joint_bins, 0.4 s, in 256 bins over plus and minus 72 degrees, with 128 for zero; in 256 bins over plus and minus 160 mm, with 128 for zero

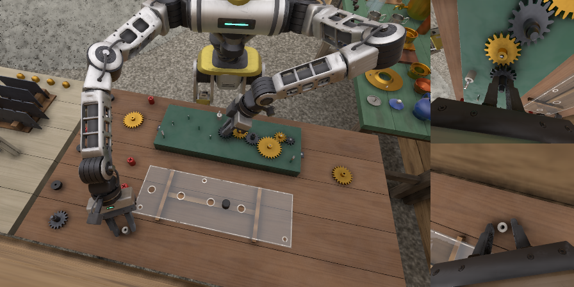R joints 92 30 -121 44 -58 41 -16, 691 -295 865, 48 17 -86, 34 -94 0, 34. L joints 110 26 -117 114 -74 43 -14, 364 -13 917, -2 -42 -91, 100 -5 0, 15. Torso joints 378. Base. Camera 809 -50 1559, -51 0 -86, -4 100 2

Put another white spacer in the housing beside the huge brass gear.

128 128 128 128 128 128 128 1 126 127 126 127 125 126 129 0 128 128 128 128
